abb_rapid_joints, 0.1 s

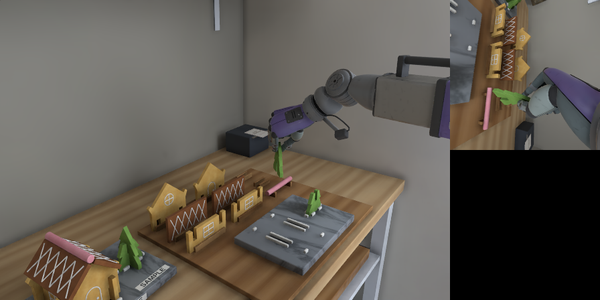R joints 19 87 100 30 -45 -90, 752 -180 157, 42 -40 -81, 69 72 0, 0, tips 15 40 122, 16 59 122, 7 33 70, -8 28 65, -17 31 56. Torso joints 695. Base. Camera 297 599 506, 59 -72 -37, -78 -63 -2
MoveAbsJ [18.9,87.4,100.0,29.6,-45.0,-90.1], vmax, fine, tool0;
g_MoveTo 0.0;
Set_thumb [15.3,40.1,122.1];
Set_index [16.2,59.1,121.7];
Set_middle [6.6,32.9,70.3];
Set_ring [-8.1,28.3,64.8];
Set_little [-16.7,31.1,56.4];
Set_torso [694.8];
Set_base [0.0,0.0,0.0];

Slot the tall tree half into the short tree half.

MoveAbsJ [21.5,88.4,80.9,37.4,-53.3,-103.0], vmax, fine, tool0;
g_MoveTo 0.5;
Set_thumb [15.8,51.2,117.6];
Set_index [17.4,50.1,118.9];
Set_middle [6.6,33.0,69.8];
Set_ring [-8.3,28.4,63.3];
Set_little [-15.9,30.8,58.1];
